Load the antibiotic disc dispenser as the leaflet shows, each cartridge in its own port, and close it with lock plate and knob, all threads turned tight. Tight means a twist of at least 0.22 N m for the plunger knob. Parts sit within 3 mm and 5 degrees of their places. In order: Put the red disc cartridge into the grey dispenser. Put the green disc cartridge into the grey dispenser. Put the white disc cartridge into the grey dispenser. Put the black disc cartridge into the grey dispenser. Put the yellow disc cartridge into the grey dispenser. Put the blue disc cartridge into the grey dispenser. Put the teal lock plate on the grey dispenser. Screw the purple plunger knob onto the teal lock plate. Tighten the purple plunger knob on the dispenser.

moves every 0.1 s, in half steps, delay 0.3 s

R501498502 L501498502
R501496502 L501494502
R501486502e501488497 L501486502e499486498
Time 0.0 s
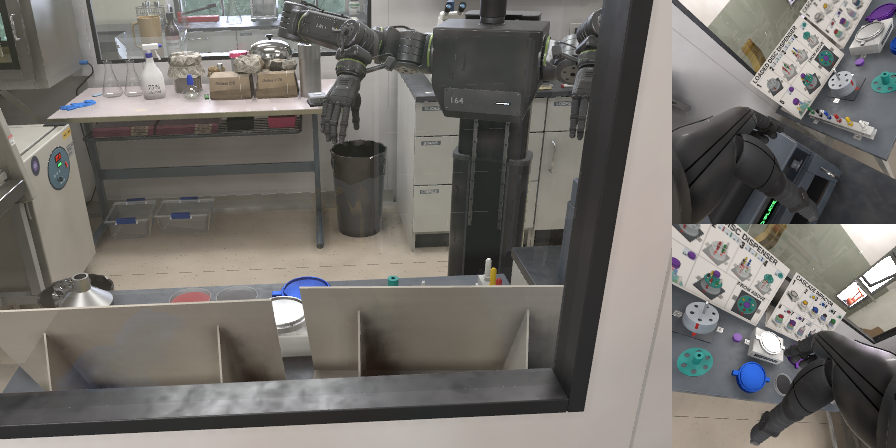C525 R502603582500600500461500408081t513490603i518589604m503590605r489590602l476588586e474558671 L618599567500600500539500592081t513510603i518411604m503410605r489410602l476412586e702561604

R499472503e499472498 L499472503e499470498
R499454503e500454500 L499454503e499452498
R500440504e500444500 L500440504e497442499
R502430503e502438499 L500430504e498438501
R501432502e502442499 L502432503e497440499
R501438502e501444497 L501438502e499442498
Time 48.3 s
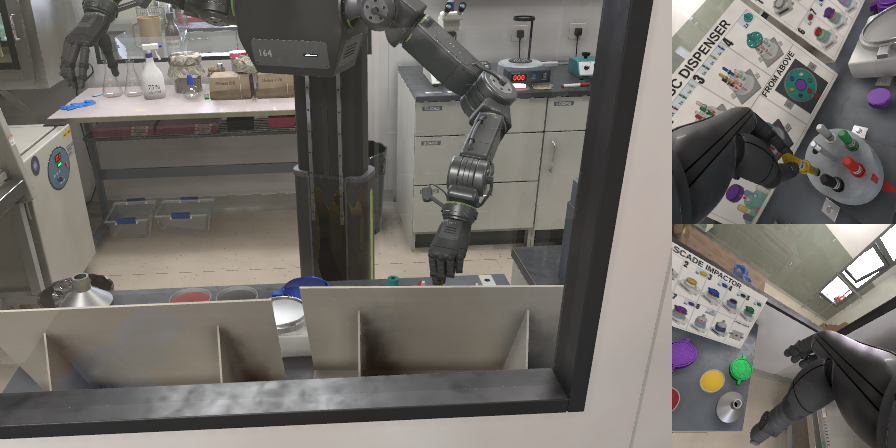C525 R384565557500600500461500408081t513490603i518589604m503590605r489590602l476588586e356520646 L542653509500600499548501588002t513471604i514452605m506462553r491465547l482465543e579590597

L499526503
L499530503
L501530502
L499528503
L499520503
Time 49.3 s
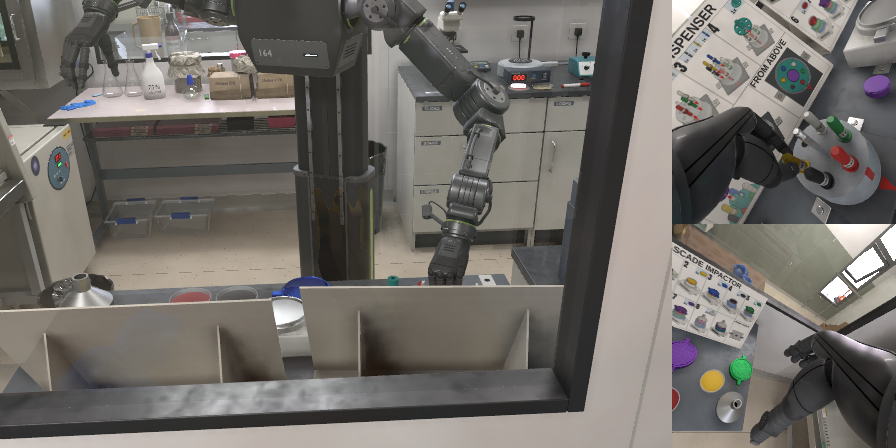C525 R384565557500600500461500408081t513490603i518589604m503590605r489590602l476588586e356520646 L542662509499600499548501588002t513471604i514452605m506462553r491465547l482465543e575594597

Lt500497499i500503499
Lt500501500i500499500
L501496502t500501500i500499500
L499486503t500502500i500498500
L502472503t500502500i500498500
L514456508t500504500i500496500
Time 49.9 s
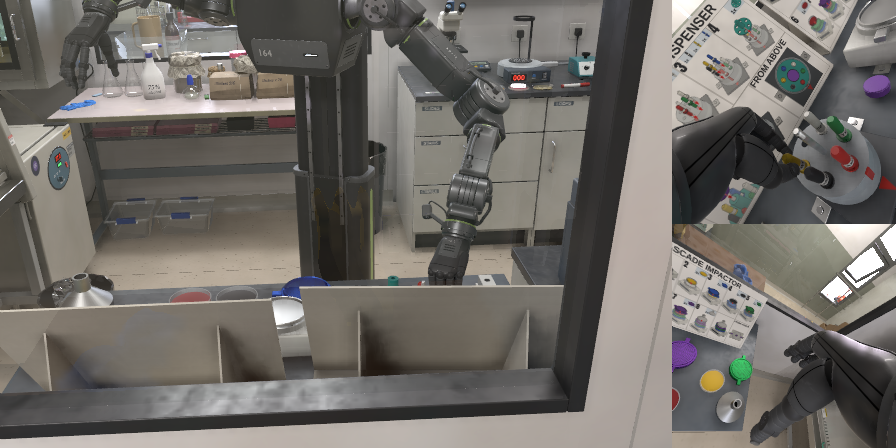C525 R384565557500600500461500408081t513490603i518589604m503590605r489590602l476588586e356520646 L542662509499600499548501588004t513472604i513450605m506462553r491465547l482465543e575594597

L531446515t500502500m500501502r500500501l500500501
L557456523t500502500i499497500m500502504r501502503l500501502
L578474532m500502506r500501505l501502505
L598496539502500499500m499500504r500501503l500501503
L611510543m499500503r500500502
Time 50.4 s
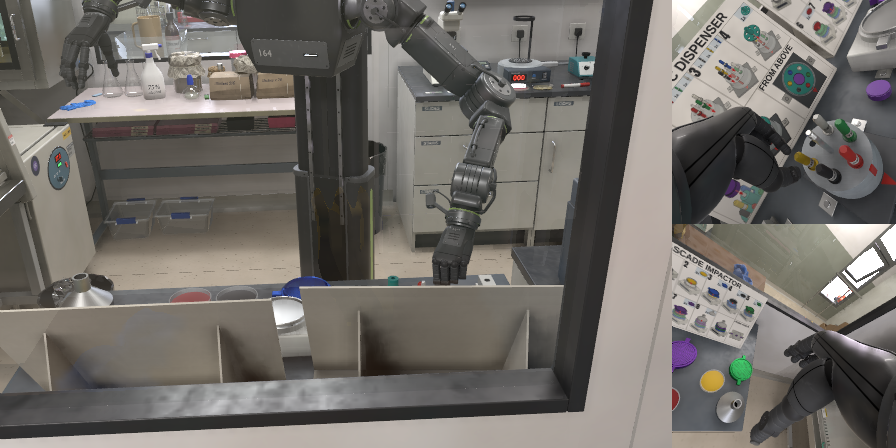C525 R384565557500600500461500408081t513490603i518589604m503590605r489590602l476588586e356520646 L545656510500600499547501588009t512476604i513446605m506463554r491465548l482465543e578591598

L618524546r500500502l500500501
L615532545m500500502
L597544537m500500502r500500502l500500501
L571552529502500499500r500500502l500500501
L540552519m500500502l500500501
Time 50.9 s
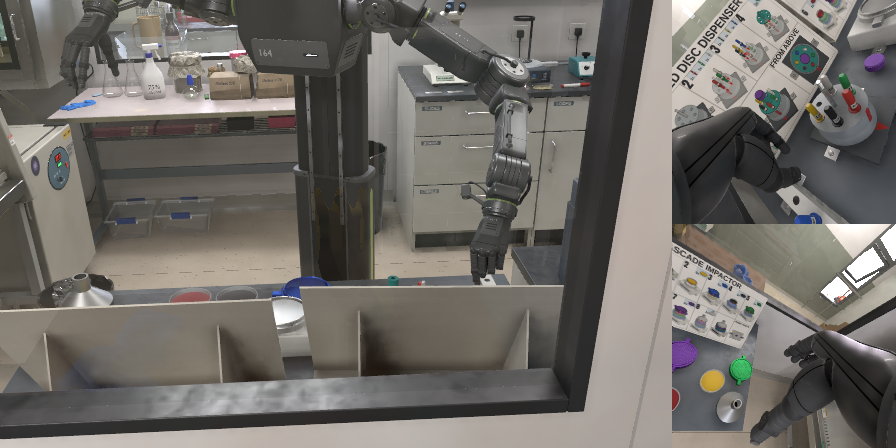C525 R384565557500600500461500408081t513490603i518589604m503590605r489590602l476588586e356520646 L564656518500600499548501588010t512477604i512445606m505464559r492466553l482467547e587583604

L519544510m500499501l501500501
L505528504m500499501r500500501l501500501
hold
Ll500500501
L499500503
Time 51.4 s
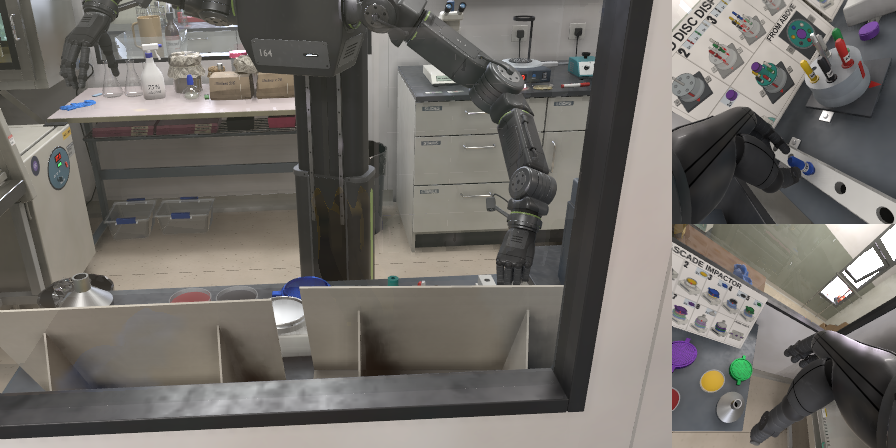C525 R384565557500600500461500408081t513490603i518589604m503590605r489590602l476588586e356520646 L576666522500600500548500588010t512477604i512445606m505464562r492466555l482467549e585587607

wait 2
L501500502t500498500i500504500
L501502502t500496500i500506500
Li501506500
Lt500496500i501506500
Lt500496500i501506500
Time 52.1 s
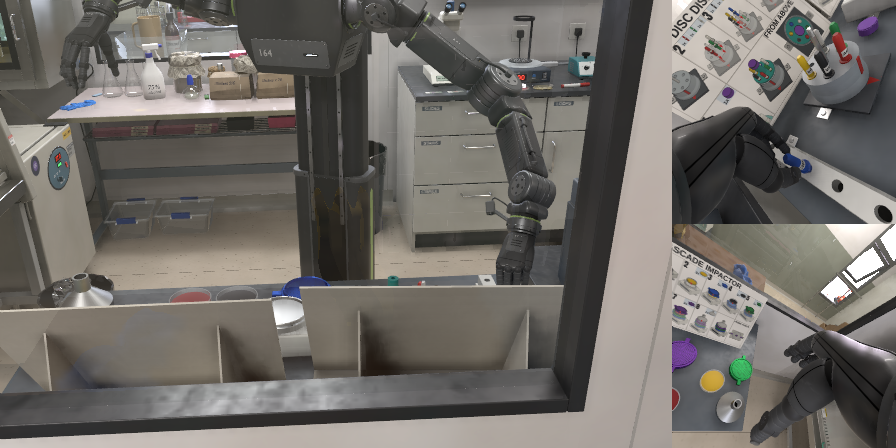C525 R384565557500600500461500408081t513490603i518589604m503590605r489590602l476588586e356520646 L576667522500600500548500588009t512476604i512445606m505464562r492466556l482467550e584588606

Lt500499500i500503499
L499488503t501495498i501507497m500500499r500500499
L499476503t501490496i502510495m500500497r500500497l500500498
L499460503t501488496i502511496l501500498
L497450499t501488496m500500497
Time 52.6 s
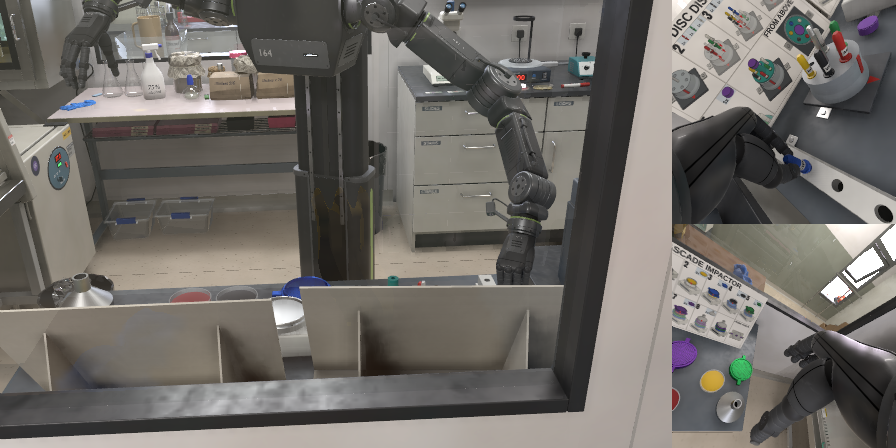C525 R384565557500600500461500408081t513490603i518589604m503590605r489590602l476588586e356520646 L576667522500600500548500588003t512473605i513452606m505464562r492466556l482467550e584589606

L489450476m500500497r500500498l501500498
L477454451r500500498
L451460429t502489497m500500497r500500498l500500498
L423460417
L398460422i502512495m500500498r500500498l500500498
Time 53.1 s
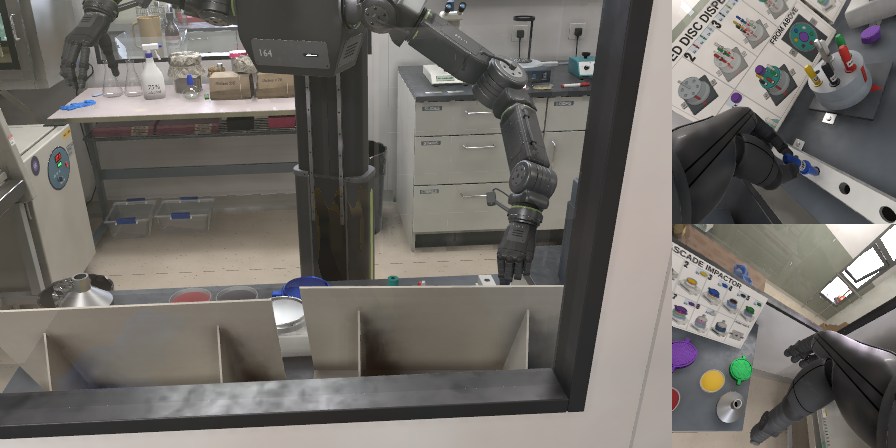C525 R384565557500600500461500408081t513490603i518589604m503590605r489590602l476588586e356520646 L576661521500600500547500588001t512472604i514452605m505463558r492466553l483467547e587584607

L382460434m500500498r500500498
L371462451
L365466468
L372478492i501511496m500499499r500499499l500499499
L387490511
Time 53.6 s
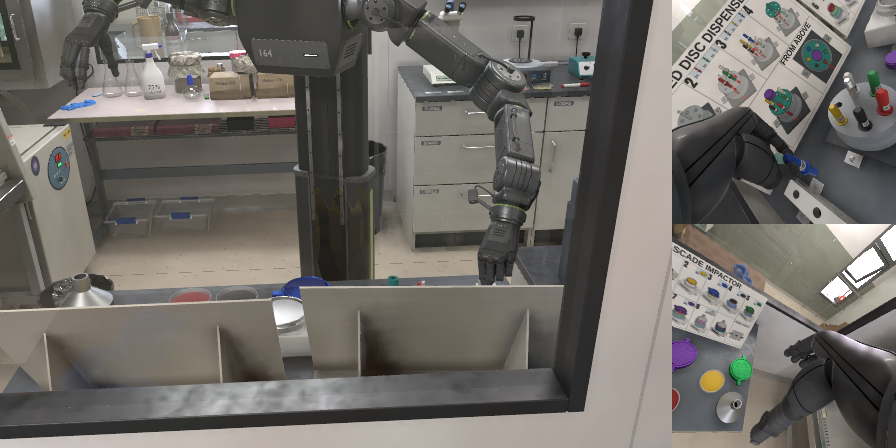C525 R384565557500600500461500408081t513490603i518589604m503590605r489590602l476588586e356520646 L561654506500600501548499588002t513472604i514453605m505463555r492466550l482467545e582585595

L419506519
L451518519
L477518513r500499499l500499499
hold
hold
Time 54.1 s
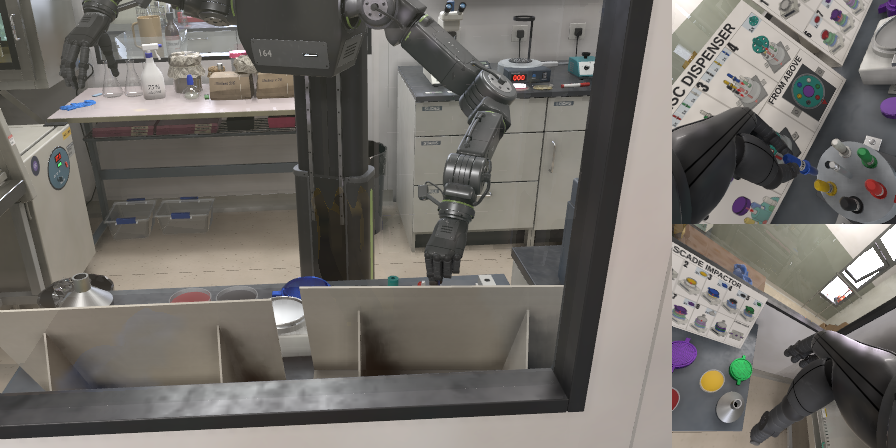C525 R384565557500600500461500408081t513490603i518589604m503590605r489590602l476588586e356520646 L538650504501600500547499588002t513472604i513452605m505462553r492466548l482466544e577589591

hold
hold
hold
L499502503
L500508500499500503500
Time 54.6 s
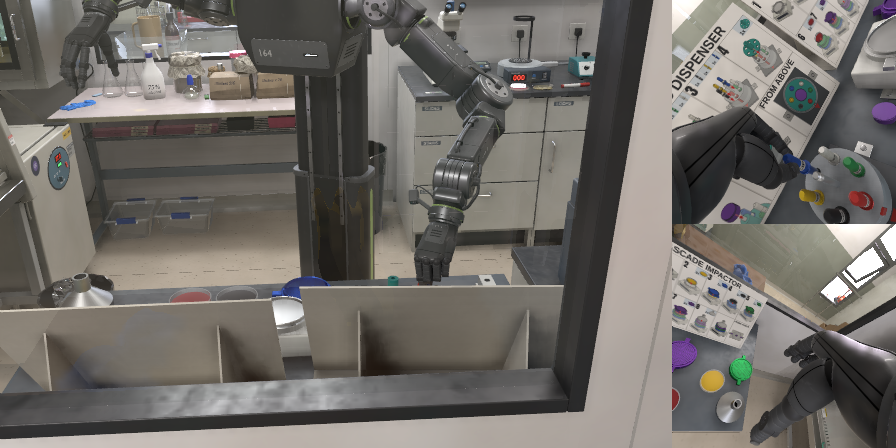C525 R384565557500600500461500408081t513490603i518589604m503590605r489590602l476588586e356520646 L535653505500600500548500588002t513472604i513452605m505462553r492465547l482465543e575591592

L500512500
L500514500
L500516500
L498520501
L501526502
L499530503
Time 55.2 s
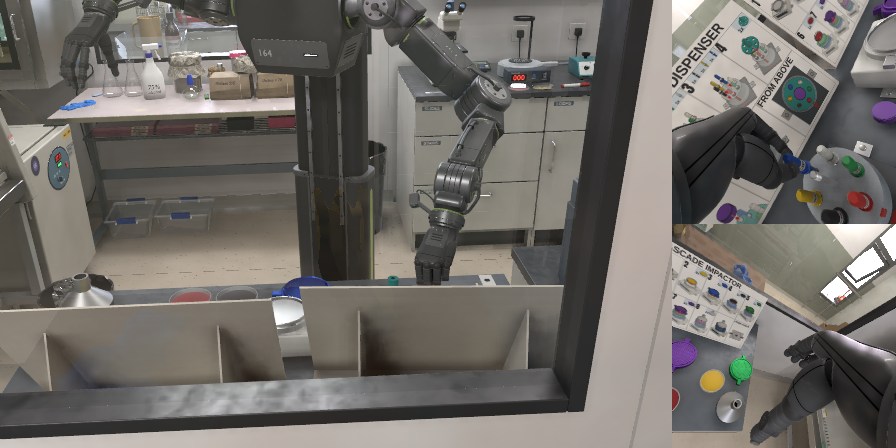C525 R384565557500600500461500408081t513490603i518589604m503590605r489590602l476588586e356520646 L535655505499600500548500588002t513472604i513452605m505462553r492465547l482465543e575592592

L499532503
L499528503
L501518502
hold
hold
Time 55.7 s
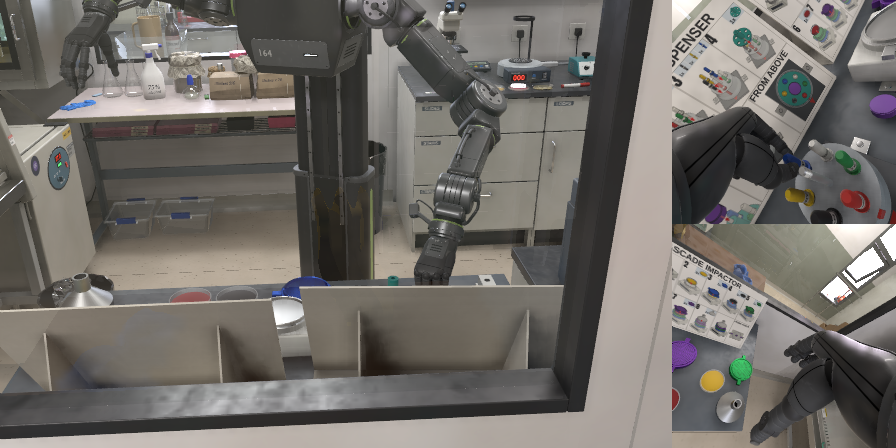C525 R384565557500600500461500408081t513490603i518589604m503590605r489590602l476588586e356520646 L535660505499600500548501588002t513472604i513452605m505462553r492465547l482465543e572594591

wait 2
Lt501495498i501506498
Lt500501500i500501500
Li500499500
L501496502t500501500i500498500
L501486502t500502500i500498500
L499470503t500503500i499497500
L498440508t500508500i499490500m500501503r500501503l500501503
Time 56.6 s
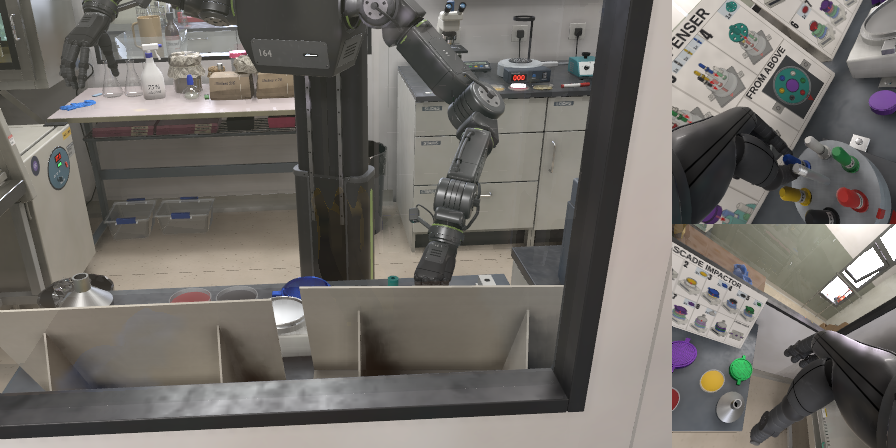C525 R384565557500600500461500408081t513490603i518589604m503590605r489590602l476588586e356520646 L535662505499600500548501588004t513474604i513451606m505462553r492465547l482465543e571595591

L495416516t500513500i499485499
L489412545t500512500i500486499m500501506r500502504l500502505
L481428575502500499500t500507500i500491500r500501505l500500503
L472464605m500500505l500500502
L469500619l501501502
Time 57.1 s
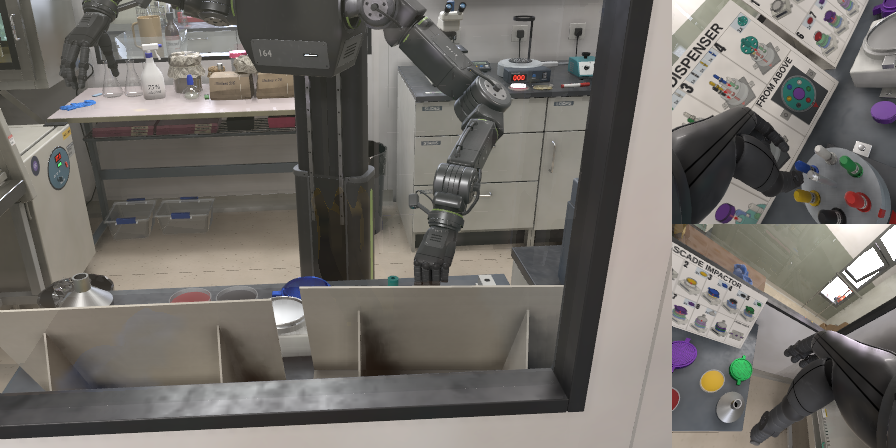C525 R384565557500600500461500408081t513490603i518589604m503590605r489590602l476588586e356520646 L535653506499600500547501588020t513484604i512439605m505463556r492466550l482466545e575592592

L466532627m500500502r500499502l501501502
L468552626500500500500m500500501
L468564622
L471570615
L474578604
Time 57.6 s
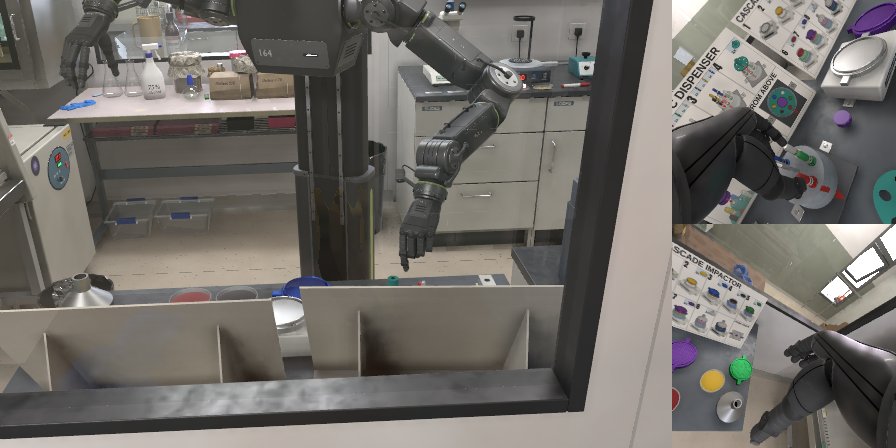C525 R384565558500600500461500408081t513490603i518589604m503590605r489590602l476588586e356520646 L530650526500600500547500588028t512489604i512432605m505464562r492466555l482467549e583588603

L479580588502500499500
L484572562
L491556537
L495536519
hold
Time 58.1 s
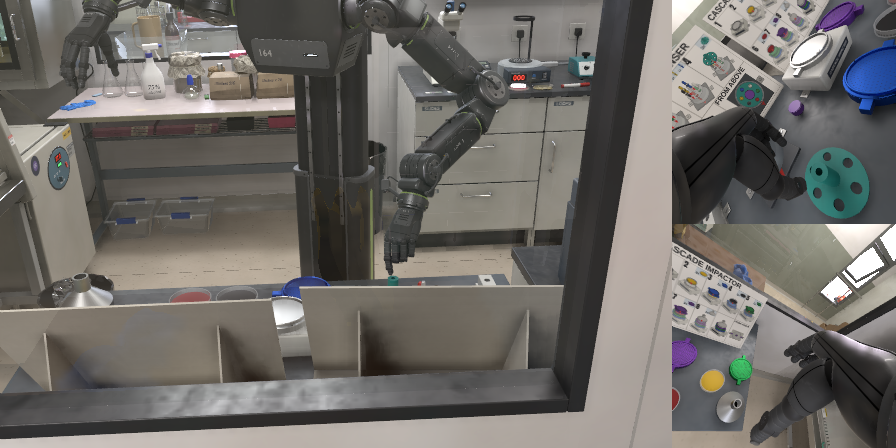C525 R384565558500600500461500408081t513490603i518589604m503590605r489590602l476588586e356520646 L524664546500600500547500588028t512489604i512432605m505464562r492466556l482467550e581595620

hold
hold
hold
L503514501t500497500i500503500
L503528501t500495500i500505500
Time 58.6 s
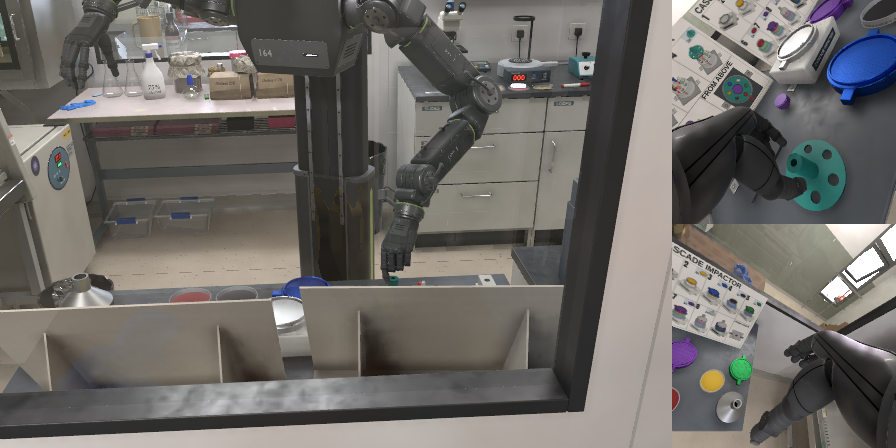C525 R384565557500600500461500408081t513490603i518589604m503590605r489590602l476588586e356520646 L523670549500600500547500588028t512489604i512432605m505464562r492466556l482467550e578598624

L503528501i500505500
L500518500t500496500i500505500
Lt500496500i500506500
Li500506500
Lt500496500i500506500
Lt500496500i500506500
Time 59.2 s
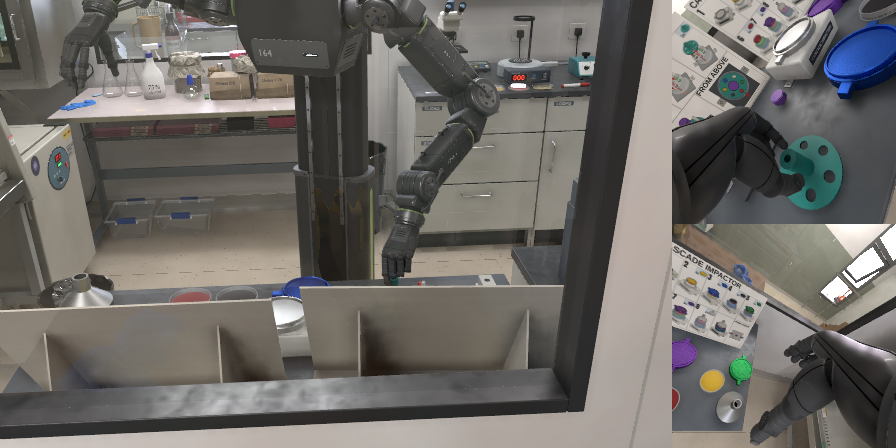C525 R384565557500600500461500408081t513490603i518589604m503590605r489590602l476588586e356520646 L524674549500600500547500588021t513484604i512438605m505464562r492466556l482467550e576599624

Lt500496500i501506500
L501496502t500496500i501506500
L501484502t500499500i500503499
L501468502t501494498i501508497m500500499r499500499
L501436497500504500500t501487496i502512495m500500497r499500497l500500498
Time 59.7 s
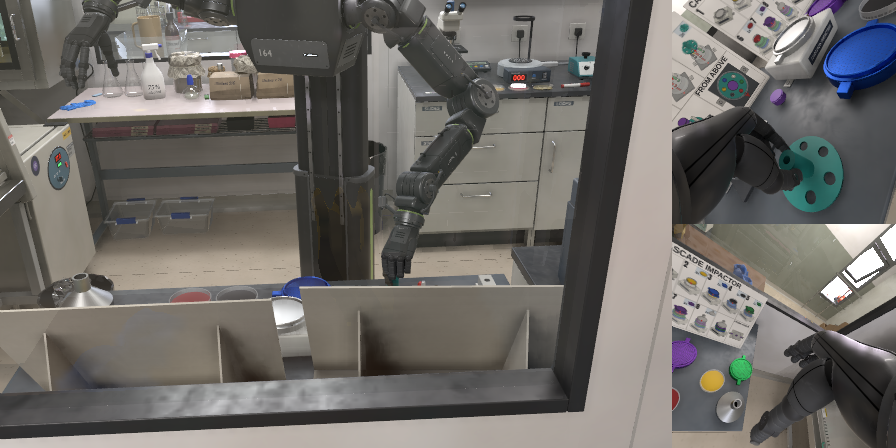C525 R384565557500600500461500408081t513490603i518589604m503590605r489590602l476588586e356520646 L524674549500600500547500588011t513479604i513446606m505464562r492466556l482467550e576600623

L504408491500506500500t501484495i502514495
L508384477500508500500m500500497l501500498
L512374461500510500500t501485496m500500497r500500498l501500498
L520380438500510500500r500500498
L526394416500510500500m500500497r500500498l500500498
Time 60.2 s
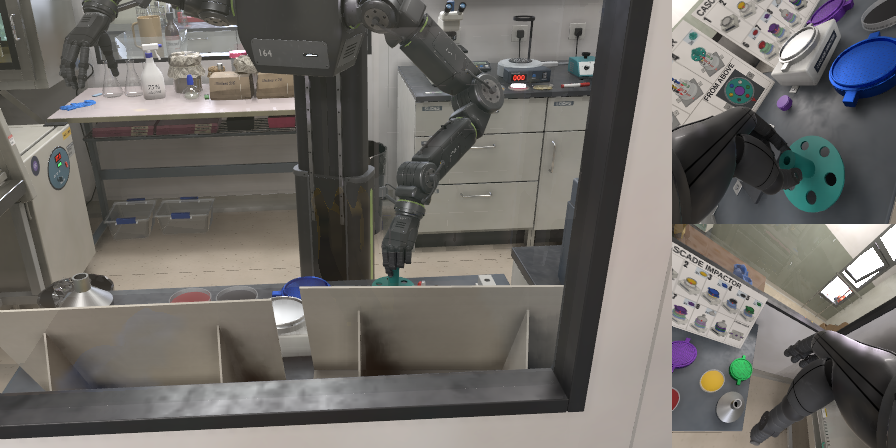C525 R384565557500600500461500408081t513490603i518589604m503590605r489590602l476588586e356520646 L524666548500600500548500588009t513478604i513449605m505463560r491466553l482467548e580596623

L532414394500510500500
L537434383500510500500m500500498r500500498l500500498
L540454376498510501500m500500498r500500498
L539474382498508501500
L531494409498506501500
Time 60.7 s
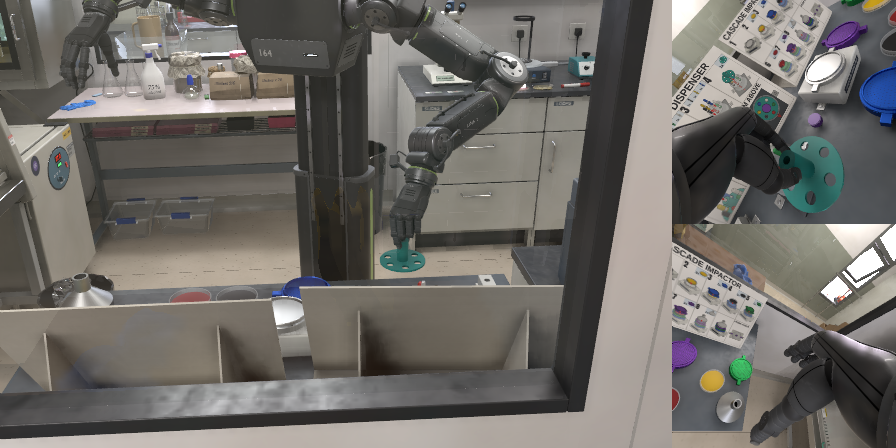C525 R384565557500600500461500408081t513490603i518589604m503590605r489590602l476588586e356520646 L528645536500600500554500584009t513478604i513448605m506463556r491466551l482467546e589582609

L521510440498504501500t502486496m500499499r500499499l500499499
L511514471
hold
hold
Lr500499499l500499499
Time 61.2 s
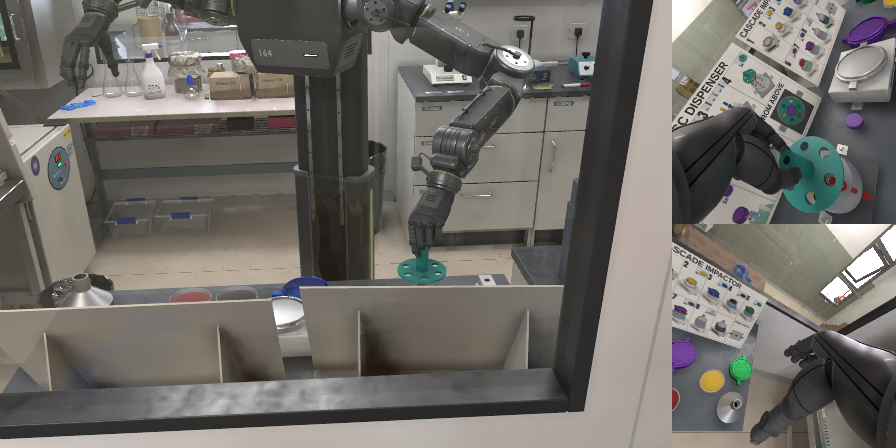C525 R384565557500600500461500408081t513490603i518589604m503590605r489590602l476588586e356520646 L534640515500600501558500581009t513477604i513448605m506463554r492466549l482467544e586577594

hold
hold
L498502501499500498500
L497506499499498498500
L497510499
L498514501
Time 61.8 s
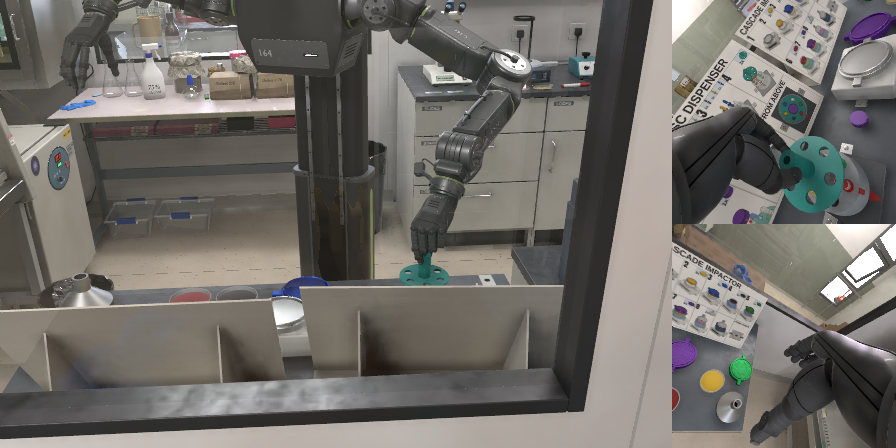C525 R384565557500600500461500408081t513490603i518589604m503590605r489590602l476588586e356520646 L535642513500600500559500581010t513478604i513448605m506462553r492465547l482465543e585579594

L499520503
L499526503
L499530503
L499532503
L499534503
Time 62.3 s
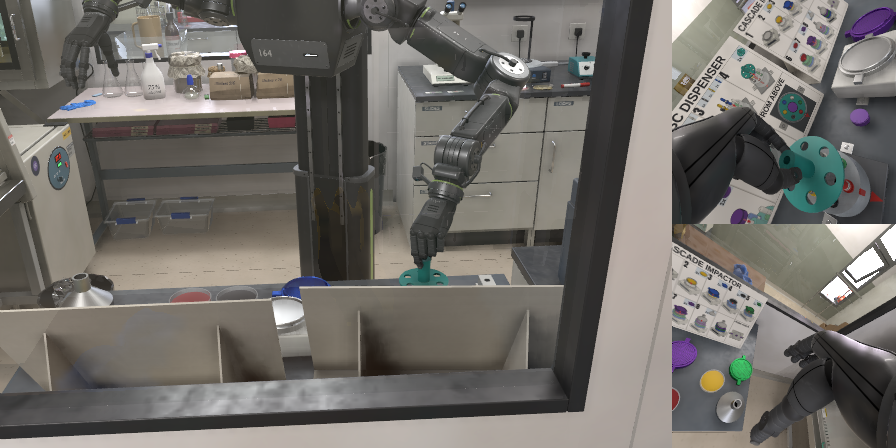C525 R384565557500600500461500408081t513490603i518589604m503590605r489590602l476588586e356520646 L534644513501600500558500581010t513478604i513448605m506462553r492465547l482465543e584581594

L501536502
L499540503
L499542503
L499540503
L499534503
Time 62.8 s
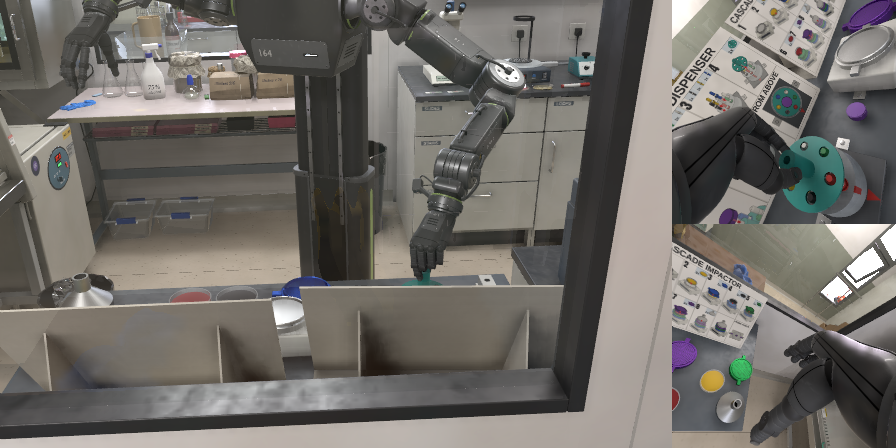C525 R384565557500600500461500408081t513490603i518589604m503590605r489590602l476588586e356520646 L534651513501600500558500581010t513478604i513448605m506462553r492465547l482465543e582584594

L501522502
hold
hold
hold
hold
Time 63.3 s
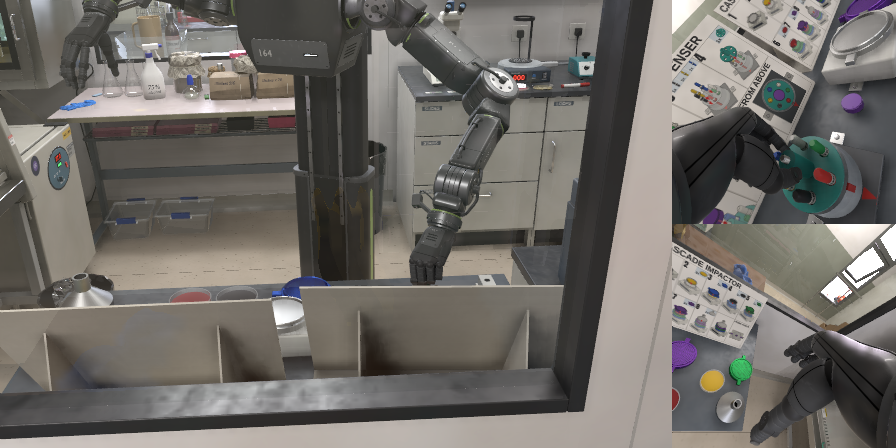C525 R384565557500600500461500408081t513490603i518589604m503590605r489590602l476588586e356520646 L534658513500600500558500581010t513478604i513448605m506462553r492465547l482465543e579589594

Lt500493498i501507498
L499496503t500501500i500501500
Li500499500
L501494502t500501500i500498500
L501486502t500501500i500498500
L499472503t500502500i500498500
L498454504t500508500i500490500m500501503r500501502l500501503
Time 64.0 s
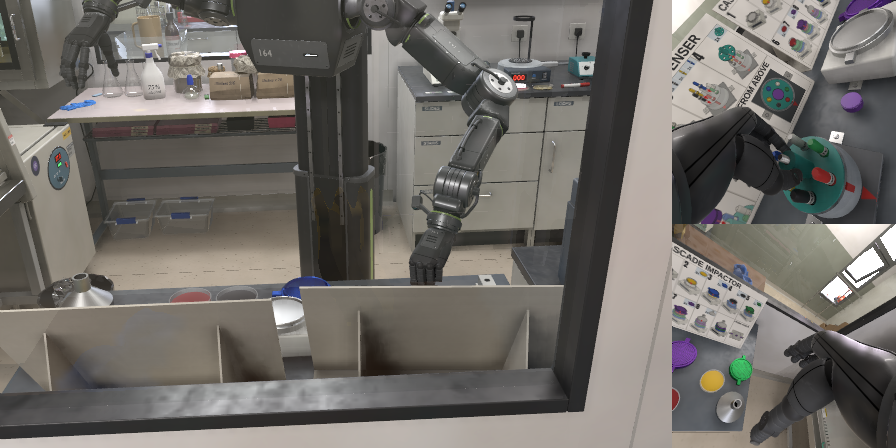C525 R384565557500600500461500408081t513490603i518589604m503590605r489590602l476588586e356520646 L534659513501600500558500581012t513480604i513447605m506462553r492465547l482465543e579589594

L490440503t500513500i500485500m500502504r500501505
L472440504t500514500i500484500m500500505l501501505
L447452507500498500500t500508500m500500505
L415480509m500500505r500500502l500500502
L394510512r500500502l500500501
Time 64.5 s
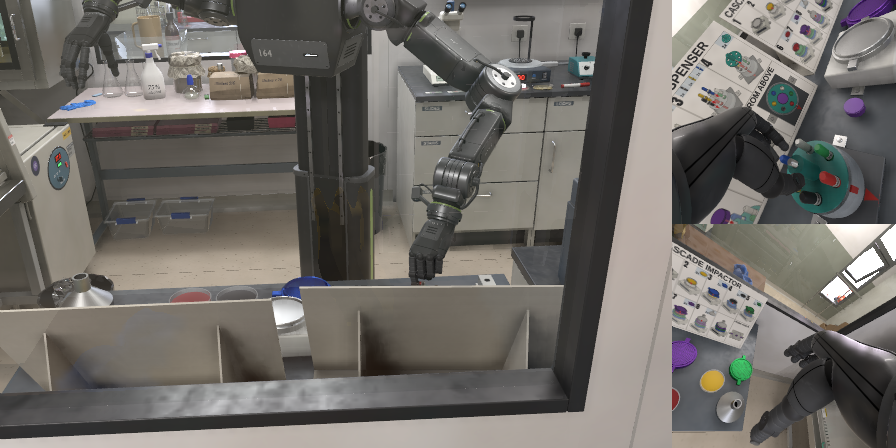C525 R384565557500600500461500408081t513490603i518589604m503590605r489590602l476588586e356520646 L534653513501600499558500581024t513487604i513437606m506463556r492466550l481466545e581586594

L382540511500498500500l500500501
L383560513r500500502l500500501
L394580512500496500500
L407594511
L431604509499496503500l501501501
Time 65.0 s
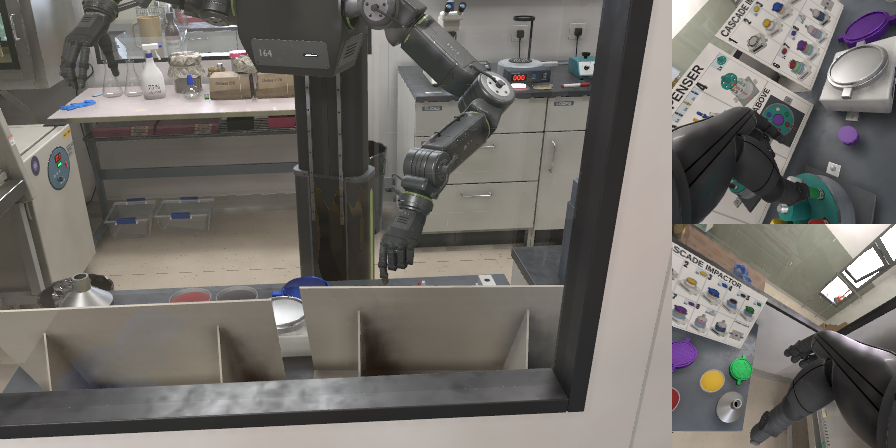C525 R384565557500600500461500408081t513490603i518589604m503590605r489590602l476588586e356520646 L519651514501600500557500582037t513495604i513427606m506464562r492466554l482466548e575592592

L454606508
L473588506498498501500
L488566507
L498538504
hold
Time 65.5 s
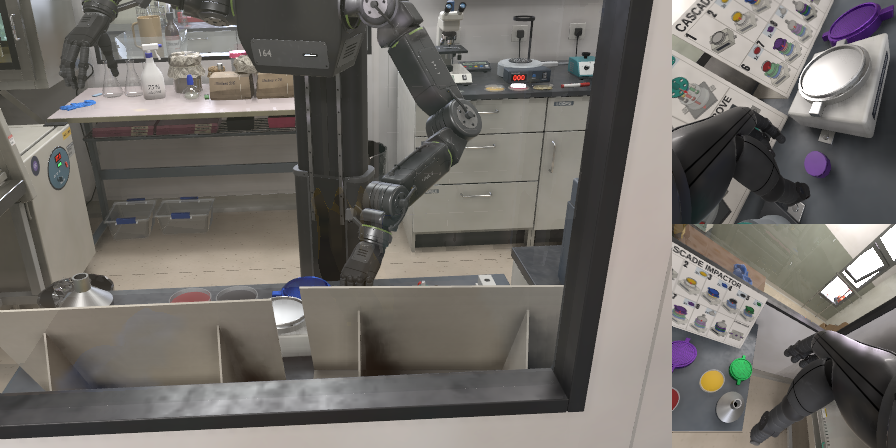C525 R384565557500600500461500408081t513490603i518589604m503590605r489590602l476588586e356520646 L502668515500600500555500583037t513495604i513427606m506464562r492466555l482467550e559604592

L501506502
hold
L501500502
hold
hold
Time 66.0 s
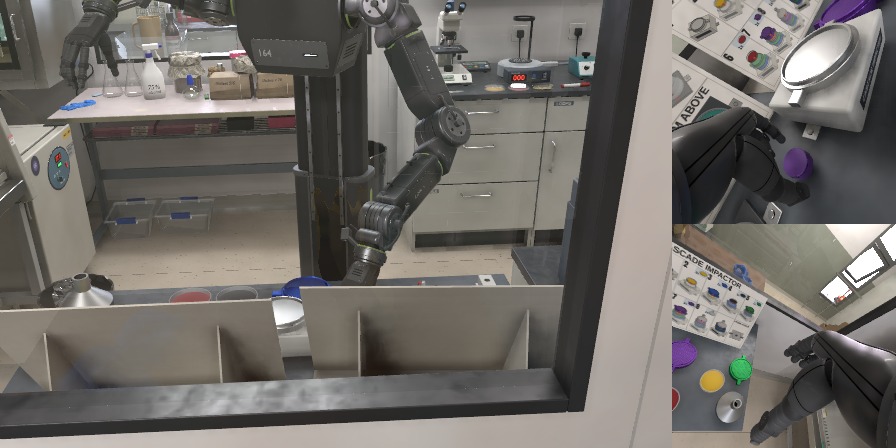C525 R384565557500600500461500408081t513490603i518589604m503590605r489590602l476588586e356520646 L500677516500600500555500584037t513495604i513427606m506464562r492466555l483467550e554607592

hold
L501514502t500494500i500504500
L500528500
L500528500i500504500
Lt500495500i500504500
Li500504500
Lt500496500i500505500
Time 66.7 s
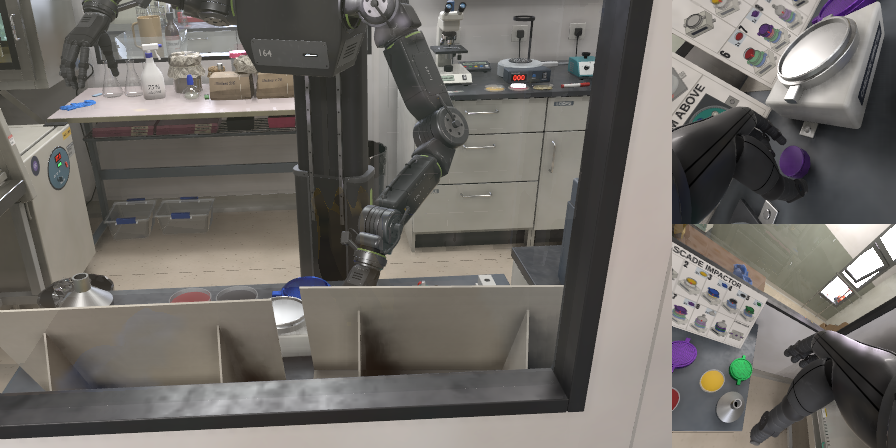C525 R384565558500600500461500408081t513490603i518589604m503590605r489590602l476588586e356520646 L500680516500600500555500584030t513490604i513430606m506464562r492466555l483467550e553607592

Lt500497500i500505500
Lt500496500i500505500
Li500506500
Lt500496500i500506500
L501486502500498500500t500497500i500504499
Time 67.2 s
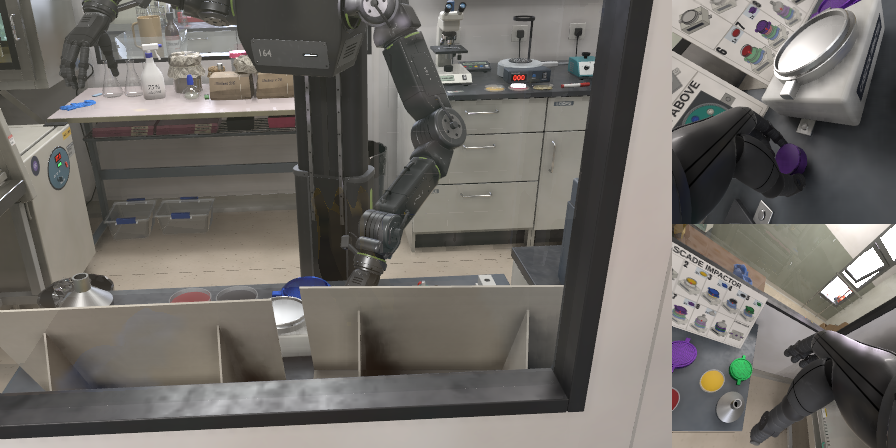C525 R384565557500600500461500408081t513490603i518589604m503590605r489590602l476588586e356520646 L500681516500600500555500584022t513485604i513437606m506464562r492466555l483467550e552608592

L501470502t500491499i501509498m500500499r500500498l500500499
L505440502500494500500t501485497i502514496m500500497l500500498
L514414501500490500500t501484496i502514496r500500497
L531392501500486500500t501483496i502516496m500500497l501500498
L549382497500484500500m500500497r500500498l501500498
L571384496500482500500r500500498
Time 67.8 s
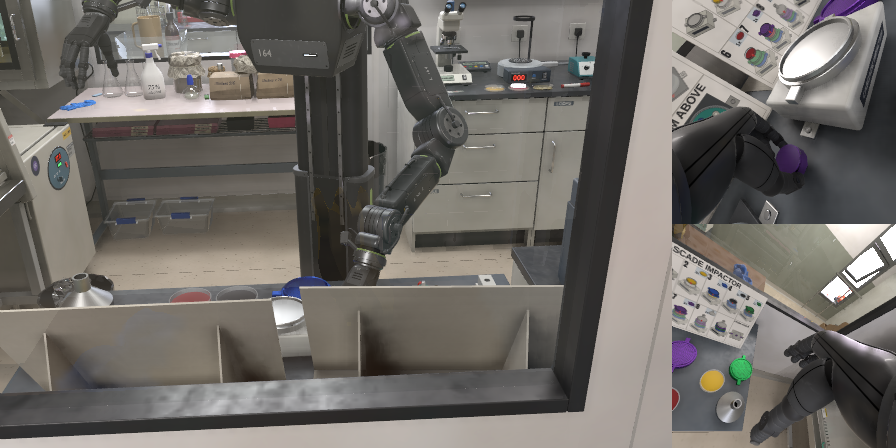C525 R384565557500600500461500408081t513490603i518589604m503590605r489590602l476588586e356520646 L500678516500600500554500584019t513483605i513440605m506464561r492466554l482467549e553607592

L589394495500482500500m500500497r500500498l500500498
L605406495500482500500
L616422494500482500500m500500498r500500498l500500498
L619444495500484500500
L613468493500484500500m500499498r500499498l500499499
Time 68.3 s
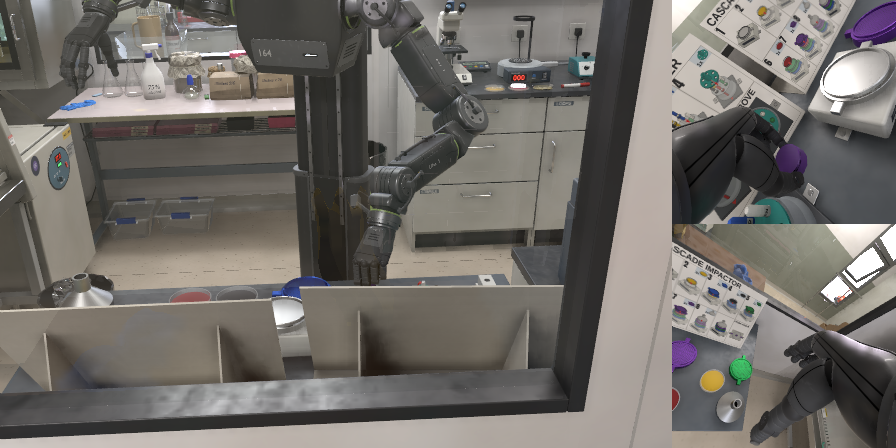C525 R384565557500600500461500408081t513490603i518589604m503590605r489590602l476588586e356520646 L510657515500600500544500590018t513482604i513440605m506464556r492466551l483467546e566602595

L585496496502488499500
L552516498502490499500
L523518501
L510512501r499499499l500499499
hold
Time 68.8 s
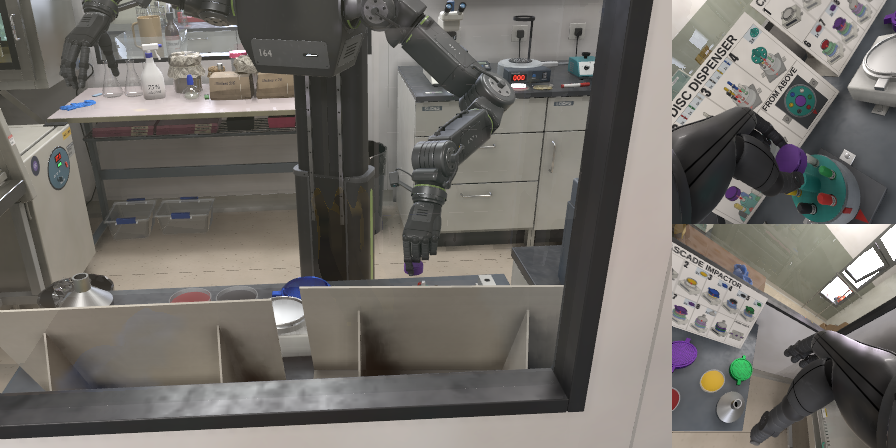C525 R384565558500600500461500408081t513490603i518589604m503590605r489590602l476588586e356520646 L532647514500600500534500594018t513482604i513440605m506463553r492466548l482466544e579591599

hold
hold
L498502501
L500506500
L500510500
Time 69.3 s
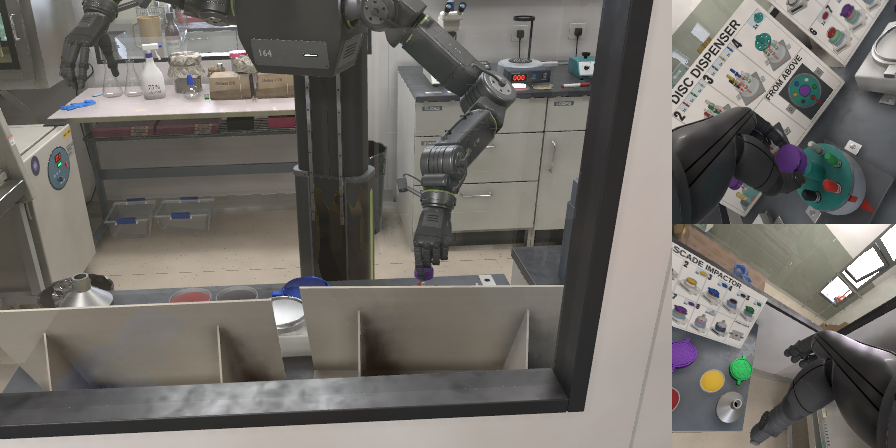C525 R384565557500600500461500408081t513490603i518589604m503590605r489590602l476588586e356520646 L535649513500600500532500595018t513482604i513440605m506463553r491465547l482465543e579591599

L500512500
L499514503
L499516503500508500500
L498512504500544500500e511472475
L499508503502588499500e519448452
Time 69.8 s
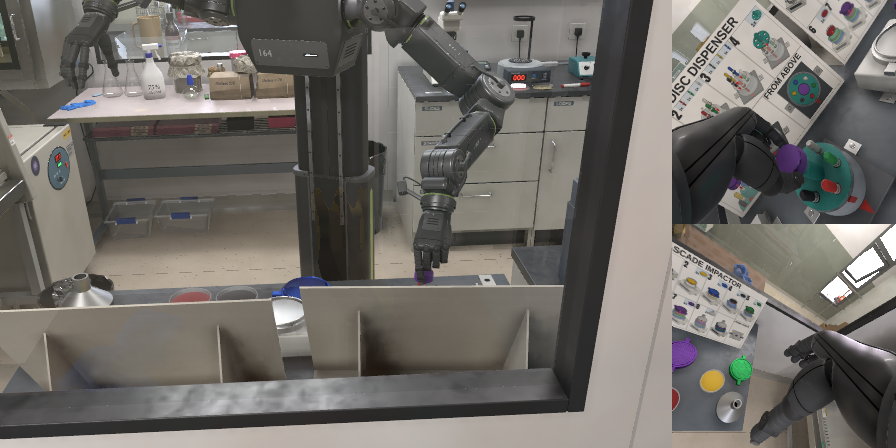C525 R384565557500600500461500408081t513490603i518589604m503590605r489590602l476588586e356520646 L535651513500600500532500595018t513482604i513440605m506463553r491465547l482465543e578592599

L502502503502618499500e509450440
L505500502500632500500t503485497r500499499
L503498501499640503500
L499498503498640505500
L498498504499610507500
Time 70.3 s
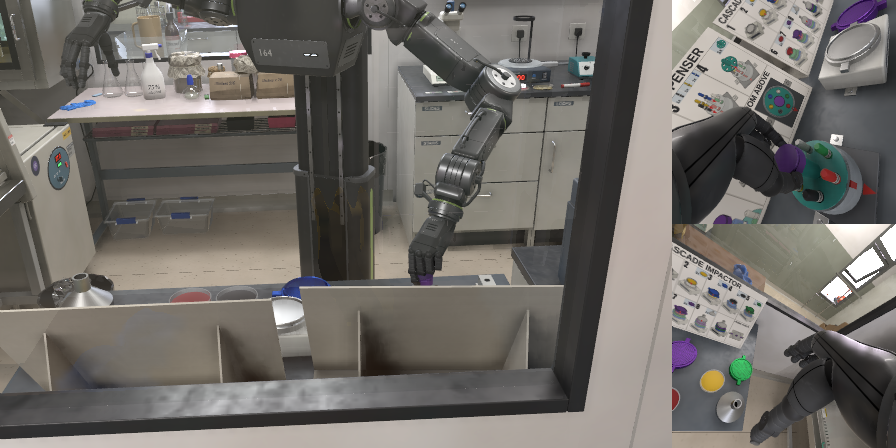C525 R384565558500600500461500408081t513490603i518589604m503590605r489590602l476588586e356520646 L535653513502600501569497572018t512482604i512440605m506463553r491465547l482465543e580587594

L498498504
hold
Lt498486497
L500498504500504500500
hold
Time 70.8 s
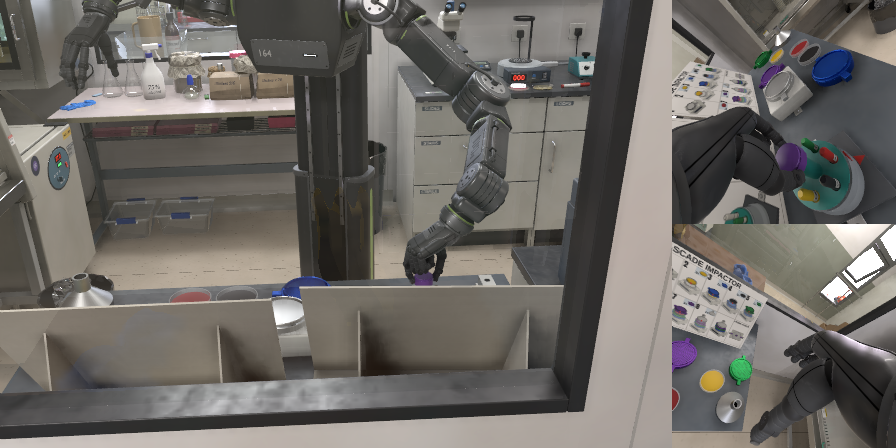C525 R384565557500600500461500408081t513490603i518589604m503590605r489590602l476588586e356520646 L535653513500600500600500507018t515482604i512440605m506463553r491464547l482465543e572587582

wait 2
L502500503t500488497i502514497
L505500504t500495499i501505499
L509500504t500501500i500499500
L514500504i500499500
L518500504t500503500i500499500
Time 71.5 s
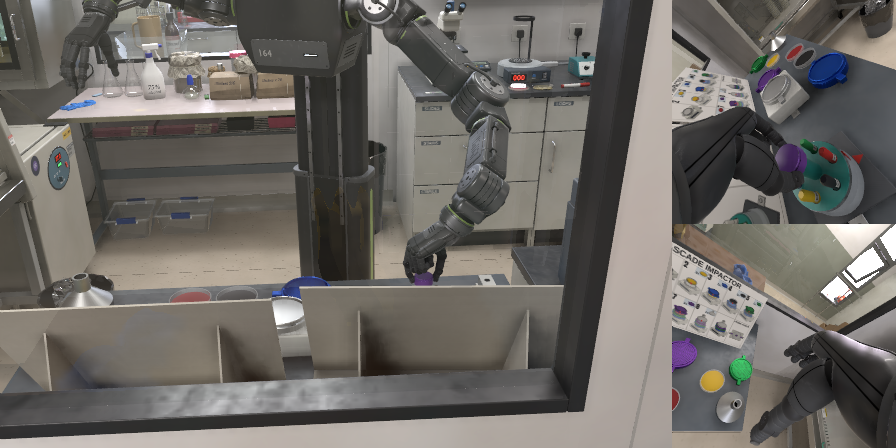C525 R384565557500600500461500408081t513490603i518589604m503590605r489590602l476588586e356520646 L535653513500600500600500505018t513482605i512440605m506463553r491464547l482465543e571587581

L522500506500498500500t500503500
L525500520502490499500t500506500i501499500m500500501r500500501l500500501
L530500536502480499500t500510500i501496499m500501505r500501504l500500502
L535500542500472500500t500511500i502496499m500500505r500501503l500501502
L544500537500468500500m500500505r500502505l501502505
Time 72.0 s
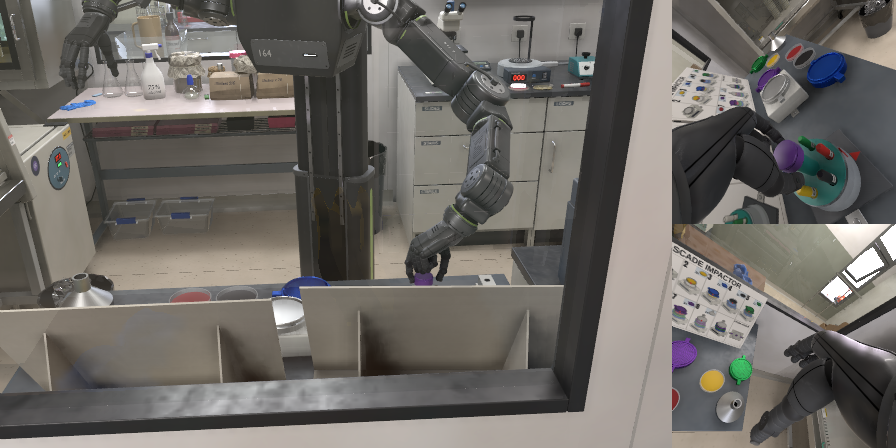C525 R384565557500600500461500408081t513490603i518589604m503590605r489590602l476588586e356520646 L537653513500600500600500505024t513484604i512431606m506463553r491464547l482465543e571587581

L546498520500466500500i501504501m499500505r500500503l500501503
L544498500500464500500i500508502r500499503l500500503
L532498480500464500500i499510502r500500502l500500501
L519500464499464498500i495512501m500500501l500500501
L496502456497462499500i492510500l500500501
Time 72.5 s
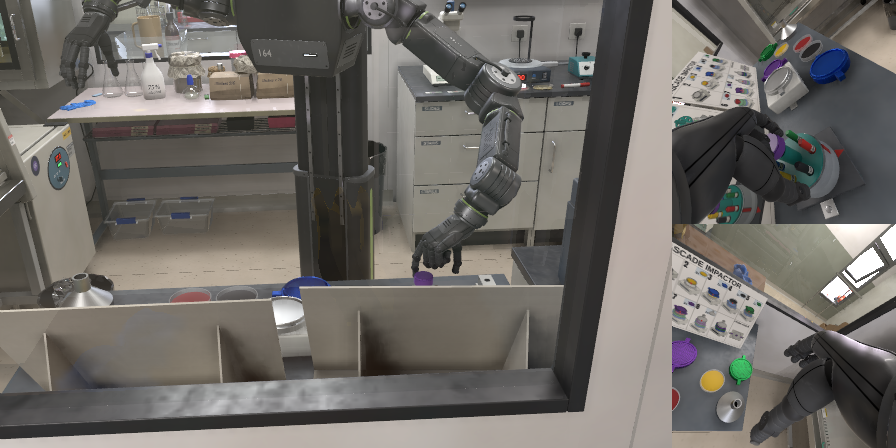C525 R384565558500600500461500408081t513490603i518589604m503590605r489590602l476588586e356520646 L543653520500600500598500521043t513496604i515417604m505463560r492466552l482467548e580584590

L476504458497462499500i491502499r500501501
L456504479500462500500i495494500
L446502503500462500500i497489500l501500501
L445500529499464498500i498488500e523482519
L454498549500466500500i499489499e531472526
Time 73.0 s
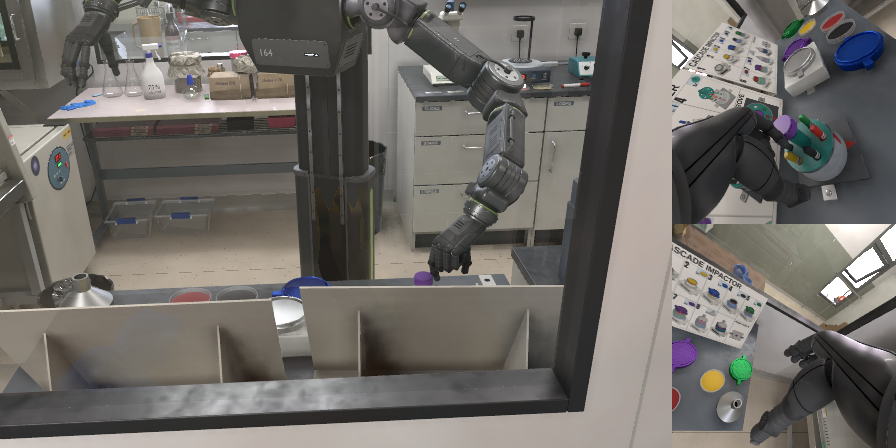C525 R384565557500600500461500408081t513490603i518589604m503590605r489590602l476588586e356520646 L546653515500600500590500543033t513496604i513438605m505463562r492466555l482467549e580584590

L473498561500466500500i501496499
L493496561499466503500i502501500
L512498550499466503500i503505501
L527498535499468503500i502510502
L537498516498466501500i500514502
